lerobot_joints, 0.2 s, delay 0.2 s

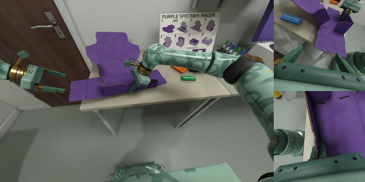R joints 96 29 -88 95 123 -76 -20, 516 -15 38, -11 50 -86, 98 22 0, 3. L joints 54 60 -26 89 138 -97 -27, 562 323 88, 21 -72 -66, -95 -31 5, 110. Torso joints 196. Base. Head -7 52. Camera 206 -9 421, 61 -7 -79, -12 -99 0
{"right_j1.pos": 96.3, "right_j2.pos": 29.5, "right_j3.pos": -88.0, "right_j4.pos": 95.5, "right_j5.pos": 123.3, "right_j6.pos": -75.9, "right_j7.pos": -20.3, "right_grip.pos": 3, "left_j1.pos": 54.3, "left_j2.pos": 60.1, "left_j3.pos": -25.9, "left_j4.pos": 88.8, "left_j5.pos": 137.8, "left_j6.pos": -96.6, "left_j7.pos": -26.9, "left_grip.pos": 100, "t1.pos": 196.1, "forward.pos": 0.0, "left.pos": 0.0, "turn_left.pos": 0.0, "pan.pos": -6.9, "tilt.pos": 52.0}

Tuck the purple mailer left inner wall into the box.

{"right_j1.pos": 94.7, "right_j2.pos": 30.4, "right_j3.pos": -86.8, "right_j4.pos": 95.2, "right_j5.pos": 124.3, "right_j6.pos": -74.7, "right_j7.pos": -22.5, "right_grip.pos": 0, "left_j1.pos": 56.2, "left_j2.pos": 50.3, "left_j3.pos": -27.9, "left_j4.pos": 75.4, "left_j5.pos": 130.0, "left_j6.pos": -96.3, "left_j7.pos": -35.9, "left_grip.pos": 100, "t1.pos": 195.8, "forward.pos": 0.1, "left.pos": 0.0, "turn_left.pos": 0.0, "pan.pos": -6.8, "tilt.pos": 52.0}
